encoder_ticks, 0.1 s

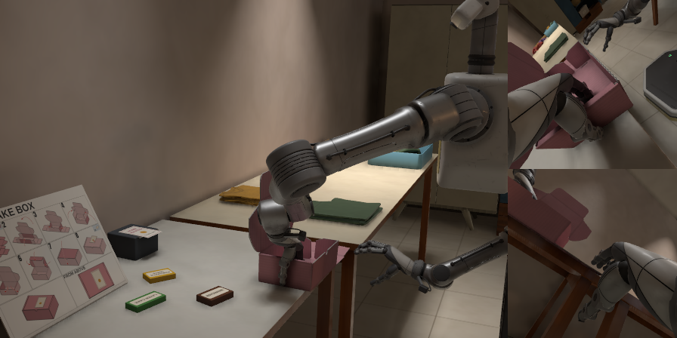R joints -35 10 -28 96 25 43 -26, 352 -213 744, 88 1 -47, 47 0 88, 99, tips 9 -6 134, 25 108 135, 7 109 135, -11 109 131. L joints 57 52 -92 111 76 -30 -29, 497 116 800, 5 2 -100, 9 100 3, 55, tips 13 -15 134, 25 -87 135, 7 -85 135, -11 -86 131. Torso joints 800. Base. Camera -40 1653 1429, 38 -90 -19, -92 -40 2
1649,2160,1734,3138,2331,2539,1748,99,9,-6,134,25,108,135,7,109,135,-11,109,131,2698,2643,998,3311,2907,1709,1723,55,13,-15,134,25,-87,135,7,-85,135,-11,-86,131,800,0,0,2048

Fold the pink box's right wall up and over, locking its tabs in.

1649,2160,1735,3140,2331,2536,1748,99,9,-7,134,25,109,135,7,109,135,-11,110,131,2693,2634,988,3301,2873,1693,1743,40,14,-18,133,25,-73,134,6,-85,135,-11,-87,131,799,0,0,2048
